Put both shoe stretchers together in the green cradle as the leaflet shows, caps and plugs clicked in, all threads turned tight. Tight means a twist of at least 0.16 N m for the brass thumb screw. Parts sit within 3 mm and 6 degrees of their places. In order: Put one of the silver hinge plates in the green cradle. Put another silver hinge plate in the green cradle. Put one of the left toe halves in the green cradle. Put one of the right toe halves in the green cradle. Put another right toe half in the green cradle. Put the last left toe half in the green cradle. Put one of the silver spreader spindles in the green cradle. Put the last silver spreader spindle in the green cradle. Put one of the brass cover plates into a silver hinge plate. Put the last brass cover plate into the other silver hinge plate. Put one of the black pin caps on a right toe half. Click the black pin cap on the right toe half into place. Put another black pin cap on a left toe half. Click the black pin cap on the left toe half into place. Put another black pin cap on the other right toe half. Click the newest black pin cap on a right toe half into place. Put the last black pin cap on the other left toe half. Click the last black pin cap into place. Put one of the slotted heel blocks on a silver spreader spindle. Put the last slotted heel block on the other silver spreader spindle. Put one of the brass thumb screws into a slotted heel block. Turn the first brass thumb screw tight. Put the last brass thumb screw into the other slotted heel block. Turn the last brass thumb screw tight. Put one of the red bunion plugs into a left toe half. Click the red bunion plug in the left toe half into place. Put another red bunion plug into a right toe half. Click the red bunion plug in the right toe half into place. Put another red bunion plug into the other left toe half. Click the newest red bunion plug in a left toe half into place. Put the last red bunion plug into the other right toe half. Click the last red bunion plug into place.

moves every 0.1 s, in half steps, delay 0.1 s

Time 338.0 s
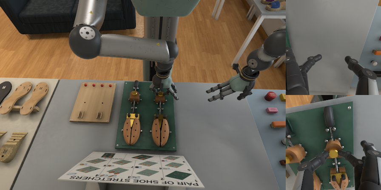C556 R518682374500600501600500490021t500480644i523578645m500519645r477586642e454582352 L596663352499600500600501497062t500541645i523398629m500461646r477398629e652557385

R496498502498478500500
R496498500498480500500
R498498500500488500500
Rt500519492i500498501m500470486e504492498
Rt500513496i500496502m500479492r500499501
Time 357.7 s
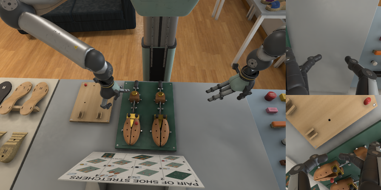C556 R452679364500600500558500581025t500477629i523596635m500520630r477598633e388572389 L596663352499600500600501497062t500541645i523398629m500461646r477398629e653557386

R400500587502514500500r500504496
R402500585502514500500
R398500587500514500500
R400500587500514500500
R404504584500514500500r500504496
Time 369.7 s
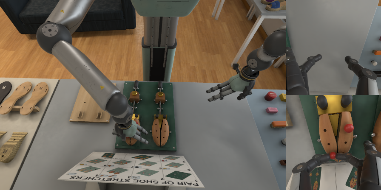C556 R477690318500600501600500492011t500483629i523584643m500512630r477590639e427584359 L596663352499600500600501497062t500541645i523398629m500461646r477398629e653557386

Rt500499500i500500501m500501500
hold
Rt500499500
R498496502t500499500i500499500m500501500
R498490502t500496500m500503500
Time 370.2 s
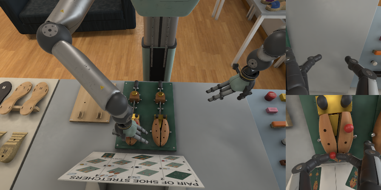C556 R477690318500600501600500492014t500482629i523584643m500514631r477590639e427583359 L596663352499600500600501497062t500541645i523398629m500461646r477398629e653557386

R498482502t500494500i500506496m500507500r500504497
R499478504t500496500i500512492m500505500r500506496
R499478506t500499500i500513491r500505496
Ri500511492r500505496
Ri500509493r500507494
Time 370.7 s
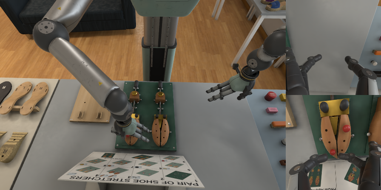C556 R477685319500600501600500492024t500478629i523596635m500519631r477595636e426581359 L596663352499600500600501497062t500541645i523398629m500461646r477398629e653557386

Ri500506495r500507494
hold
R498498502i500502498r500503497
hold
hold
Rt500504500m500496500
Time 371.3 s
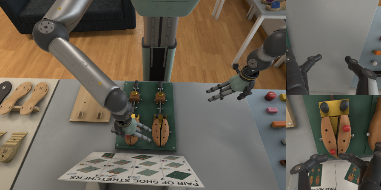C556 R477686319500600501600500492023t500478629i523602629m500520631r477602629e426581359 L596663352499600500600501497062t500541645i523398629m500461646r477398629e653557386

R498498502500498498500t500505500m500495500
Rm500495500
R498498502500500500500t500504500m500495500
Rt500503500m500495500
Rt500503500m500495500
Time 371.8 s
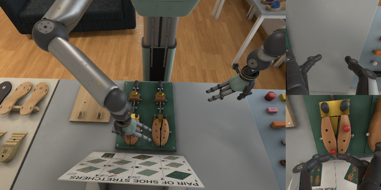C556 R477685319500600501600500492011t500484629i523602629m500513631r477602629e426581359 L596663352499600500600501497062t500541645i523398629m500461646r477398629e653557386

Rt500504500m500495500
R498500502t500504500m500495500
R498506502t500504500m500495500
R499514504t500505500m500495500
R498518502
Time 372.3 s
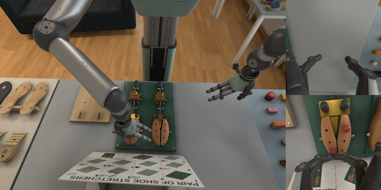C556 R477687319500600501600500492000t500488630i523602629m500506631r477602629e426582359 L596663352499600500600501497062t500541645i523398629m500461646r477398629e653557386

R498518502t500505500
R499524504t500504500
R500528502
R500528502m500499501
hold
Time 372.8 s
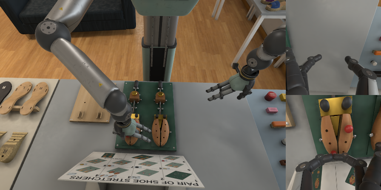C556 R477688319500600500600500492000t500490627i523602629m500506629r477602629e427583359 L596663353499600499600501497062t500541645i523398629m500461646r477398629e652557385

Rt500502502
Rt500502502
R500522502t500496502m500506503
R500508502t500492503m500511504
R499488504500500500500t500487504m500517504
R492458517500496500500t500483504m500522504
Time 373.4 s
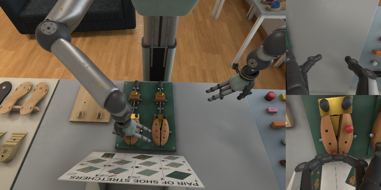C556 R477688319500600501600500492005t500487627i523602629m500510629r477602629e426583360 L596663352499600500600501497062t500541645i523398629m500461646r477398629e652557385

R484436534500492500500t500489502m500511501
R464448567500482500500t500496500m500502500
R447472595500474500500t500501499m500497499e421480542
R439492608500470498500e418486552
R437500611500468500500m500498499e421488558
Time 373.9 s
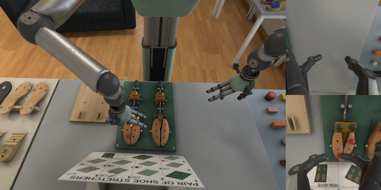C556 R469677335500600500600500508029t500476629i523602629m500523631r477602629e407576369 L596663353499600500600501497062t500541645i523398629m500461646r477398629e653557386

R437502611500468500500
R439500610502468500500m500499500
R441500610502468500500
R438502614502468500500
R437500613500468500500
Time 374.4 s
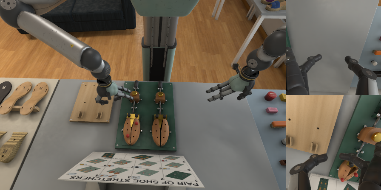C556 R452678365501600500593499538026t500477629i523602629m500521631r477602629e387575391 L596663352499600500600501497062t500541645i523398629m500461646r477398629e652557385

R437500613500468500500
R439504610500470500500
R444510602500472500500
R456530582500476502500
R470550554500484502500
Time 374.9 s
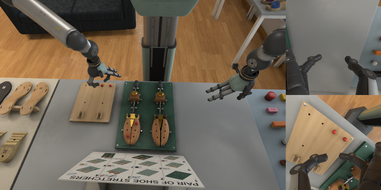C556 R437679394501600500578499562026t500477629i523602629m500521631r477602629e375571420 L595663353499600500600501497062t500541645i523398629m500461646r477398629e652557385

R483550528502492500500
R493536511
R500520504
R500506502
hold
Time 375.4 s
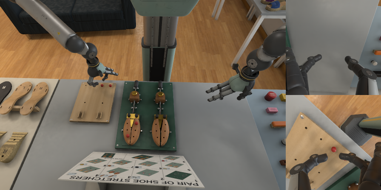C556 R434689400501600501575499566026t500477629i523602629m500521631r477602629e375573422 L595663352499600500600501497062t500541645i523398629m500461646r477398629e652557385

hold
hold
hold
hold
hold
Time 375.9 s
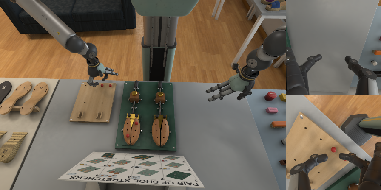C556 R434689400501600501575498566026t500477629i523602629m500521631r477602629e375573422 L595663352499600500600501497062t500541645i523398629m500461646r477398629e652557385

hold
R502500502
hold
R502498502
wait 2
R500512502e503502488
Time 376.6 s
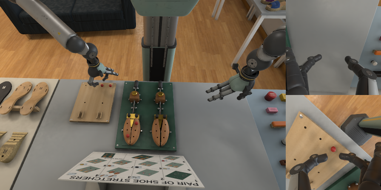C556 R434689400501600501575498566026t500477629i523602629m500521631r477602629e375573422 L595663352499600500600501497062t500541645i523398629m500461646r477398629e652557385

R502522502e505508479
R502528502
R500530502
R500528504
R499522504498498500500
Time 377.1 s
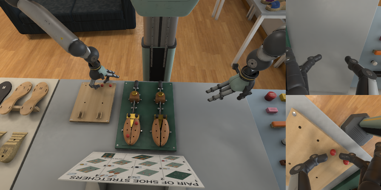C556 R434696400501600501575498566026t500477629i523602629m500521631r477602629e377577417 L595663352499600500600501497062t500541645i523398629m500461646r477398629e652557385

R500510502
hold
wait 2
R498504502
Rt500500501
Rm500501502
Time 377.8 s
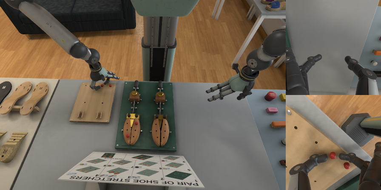C556 R435698400501600500574499567026t500477628i523602629m500521630r477602629e377577417 L596663352499600500600501497062t500541645i523398629m500461646r477398629e652557385

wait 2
R498502502t500503501m500498501
R496502502t500504501m500496501
R496502502t500505500
Rm500495500
Rt500503500m500495500
hold
Rt500503501m500496501
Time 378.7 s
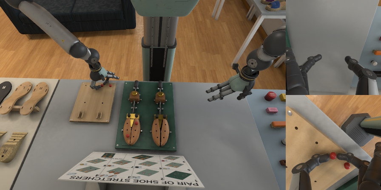C556 R434698400501600500574499567015t500482628i523602629m500515630r477602629e377577418 L596663352499600500600501497062t500541645i523398629m500461646r477398629e652557385

Rt500498501m500501501
Rt500500499i500498502m500498499r500499502
Rt500501499i500494505m500496498r500496504
Rr500494505
R498498502t500503500i500494505m500496499r500494505
R498484502i500494505m500496499r500494505
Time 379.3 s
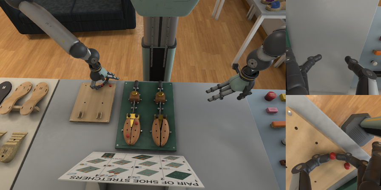C556 R434698400501600500574499567012t500482628i523597634m500512630r477597634e377577418 L596663352499600500600501497062t500541645i523398629m500461646r477398629e652557385

R500466502t500503499i500493505r500494505
R502450502i500493505m500495498r500493505
R504440500t500503498r500497502
R515434490i500495503r500499501
R528432480500498500500r500498501
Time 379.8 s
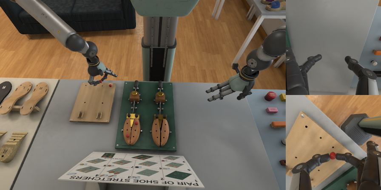C556 R436684399501600500574499567011t500483628i523589640m500512630r477591638e375572422 L595663353499600500600501497062t500541645i523398629m500461646r477398629e652557385

R548440464500494500500
R570456449500490502500t500503499i500497501r500498501e537510377
R591474434502488502500i500497501r500497501
R602490425502488500500
R606498427500488500500i500498501r500496502
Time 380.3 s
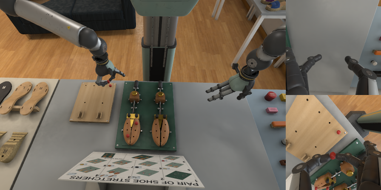C556 R455674384501600501568499573011t500483629i523583642m500512630r477586641e387575391 L595663352499600500600501497062t500541645i523398629m500461646r477398629e652557385

R608498426498488500500r500496502e607502370
R608498426500488500500e613486383
R606498425500486500500e613488405
R602498427500486500500e604496429
R604498427500486498500e609480436
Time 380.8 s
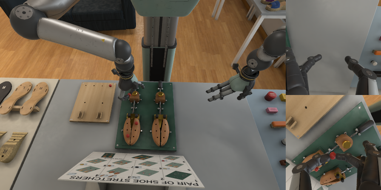C556 R483674362500600501558499581011t500483629i523582643m500512630r477583643e417574362 L596663352499600500600501497062t500541645i523398629m500461646r477398629e652557385

R604498425498486498500e612478446
R602498425498488500500e608486459
R604498425500488498500
R598498429500488498500
R589508437498488500500
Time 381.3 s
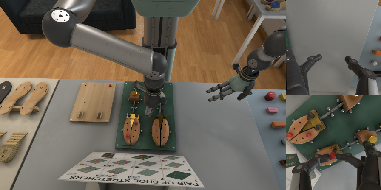C556 R512674341500600501548499588011t500483629i523582643m500512630r477583643e447571351 L596663352499600500600501497062t500541645i523398629m500461646r477398629e652557385

R572520449498490500500
R541530471
R513532488498498498500
R498520500
hold
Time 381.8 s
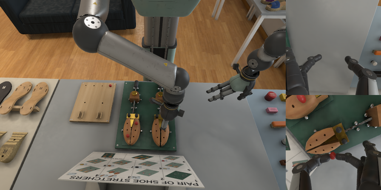C556 R523681333500600501544499590011t500483629i523582643m500512630r477583643e460575351 L596663352499600500600501497062t500541645i523398629m500461646r477398629e652557385

R496498502
hold
hold
hold
hold
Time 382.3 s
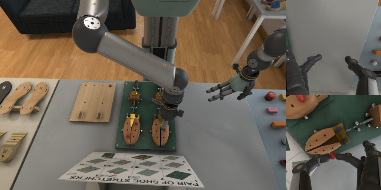C556 R523681333500600500544500590011t500483629i523582643m500512630r477583643e460575351 L596663352499600500600501497062t500541645i523398629m500461646r477398629e652557385

hold
hold
hold
R496498502
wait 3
R496508502
R494516501
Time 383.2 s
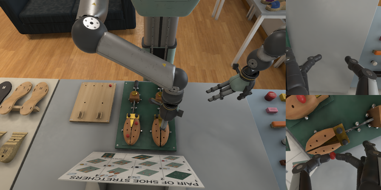C556 R522681333500600500544500590011t500483629i523582643m500512630r477583643e459575351 L596663352499600500600501497062t500541645i523398629m500461646r477398629e652557385

R496518500
R498516502
hold
hold
hold
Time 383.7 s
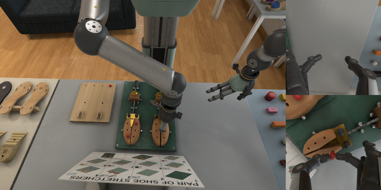C556 R522685333500600500544499590011t500483629i523582643m500512630r477583643e460577351 L596663352499600500600501497062t500541645i523398629m500461646r477398629e652557385

hold
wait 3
R498504502
R498510502
R498510502
R498508502
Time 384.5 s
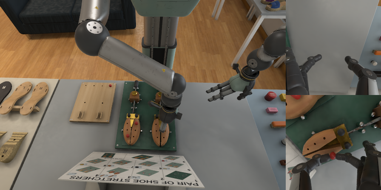C556 R522687332500600500544500590011t500483629i523582643m500512630r477583643e460579351 L596663352499600500600501497062t500541645i523398629m500461646r477398629e652557385

R498504502
hold
hold
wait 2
R498500502t500502499m500498499
R498502502t500499500m500499500
